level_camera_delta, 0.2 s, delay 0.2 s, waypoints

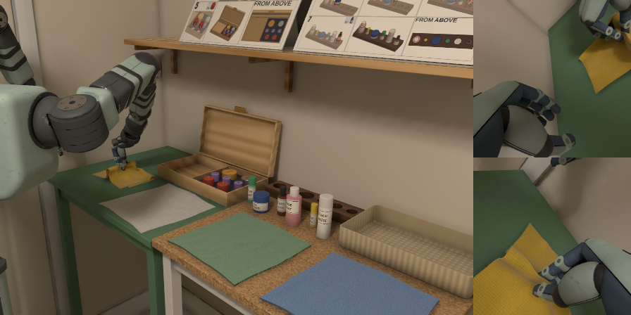R -401 510 1423, 0 100 1, -72 0 69, 1, tips 12 27 105, 20 39 105, 3 41 106, -10 39 102. L -580 448 1402, 0 100 0, -35 1 -94, 30, tips 13 -18 104, 18 -61 106, 3 -61 105, -10 -61 102. Base. Camera 1339, 0 32 95, 100 -1 0

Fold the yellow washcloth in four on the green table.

R501490499500500500499t502519494i497492496m501495498r500500501 L500500500500501500501t500500500i500499500m500500501r500501500 B500500500
